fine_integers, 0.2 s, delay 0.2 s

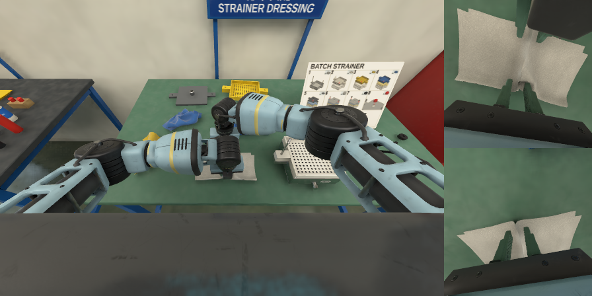R 514 -11 29, -16 -1 -99, 5 -100 0, 25. L 413 -16 29, 17 0 -99, 6 -100 1, 25. Base. Head 0 54. Camera 149 0 572, 58 0 -81, 0 -100 0
51378,-1129,2922,31267,721,-2551,2503,41296,-1649,2940,31227,877,2687,2472,0,0,0,-14,9505

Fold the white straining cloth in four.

51617,-1178,5592,31257,725,-2583,2503,40988,-1476,5687,31220,800,2684,2473,-1,2,0,-29,9500
